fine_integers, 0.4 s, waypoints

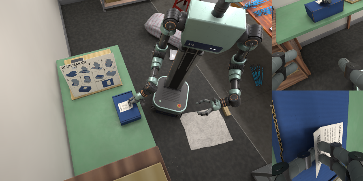R 486 -387 861, 37 -54 -76, 43 -62 65, 0, tips 0 -7 146, 12 9 146, -12 9 147. L 422 114 946, 27 -81 -53, -96 -16 -23, 67, tips 0 43 146, 12 -41 146, -12 -41 147. Base. Camera 908 -257 2038, -42 -9 -90, -25 97 2
48640,-38670,86135,23396,7280,2726,0,0,-745,14552,1152,902,14585,-1151,877,14706,42239,11382,94578,17393,-16659,11809,6662,0,4281,14554,1152,-4082,14636,-1151,-4099,14661,0,0,0

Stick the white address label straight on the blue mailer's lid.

49128,-39218,86094,27667,8628,1078,3080,0,-2767,14460,1151,2090,14609,-1152,2177,14703,42254,11314,94578,17399,-16672,11806,6651,0,4282,14488,1151,-4118,14638,-1152,-4068,14662,2,-1,0
